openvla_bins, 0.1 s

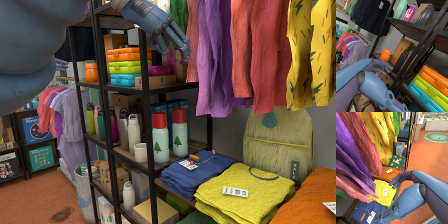R 6 -155 564, 35 53 77, 68 43 -60, 80, tips 15 -6 143, 24 89 142, 6 89 142, -9 31 71. L -449 -199 929, 92 18 33, 29 25 -93, 116, tips 15 27 139, 23 -111 142, 6 -111 142, -11 -111 137. Camera 444, -5 -97 -23

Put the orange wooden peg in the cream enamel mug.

119 131 132 130 129 142 143 128 128 127 128 126 128 128 125 128 128 128 128 128 128 128 128 128 128 255 128 128 128 128 128 128 128 128 128 128 128 128
